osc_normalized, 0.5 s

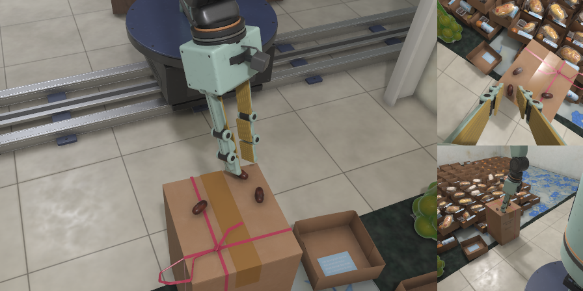R 696 -188 362, 29 9 -95, 43 -90 5, 36. Camera 1204 -461 977, -64 29 -72, 38 92 3

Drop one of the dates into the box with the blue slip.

[0.034, 0.005, -0.129, 0.009, -0.003, 0.083, 0.59]
